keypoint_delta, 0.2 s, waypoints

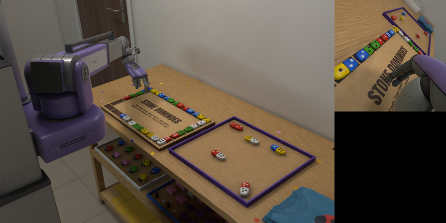R -172 799 1656, -1 100 0, 68 0 -73, 55, tips 15 12 122, 24 82 123, 7 82 123, -8 30 74, -18 32 66. Base. Camera 883, -3 49 87, 100 6 0

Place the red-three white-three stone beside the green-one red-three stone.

R556500462496500501507500500t500500500i500501500m500501500r500501503l500500502 B500500500
